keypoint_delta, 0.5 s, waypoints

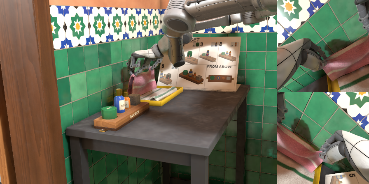R 60 236 1596, -27 95 13, -86 -30 42, 0, tips 19 49 131, 23 64 137, 7 65 134, -11 47 60. L -22 235 1429, -38 91 18, 82 42 -40, 0, tips 19 -50 131, 26 -68 136, 5 -66 135, -11 -46 60. Base. Camera 1186, -1 22 98, 100 4 0

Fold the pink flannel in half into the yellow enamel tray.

R541539479498499501499498501t504530483i498474489m498485492r500500500 L541538480496498503503501499t504469482i496522492m500519490r500501500 B500500500
